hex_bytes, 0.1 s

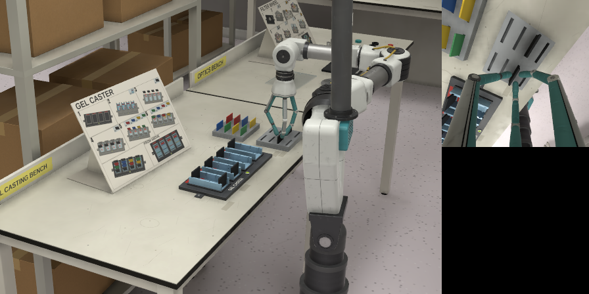R 227 1005 2368, 0 100 0, 89 0 -45, 19, tips 0 -16 199, 14 8 199, -13 8 199. Base. Camera 1953, 1 41 91, 100 -1 0

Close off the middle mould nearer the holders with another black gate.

800800800800800800E41800800800800800800800800800800800800
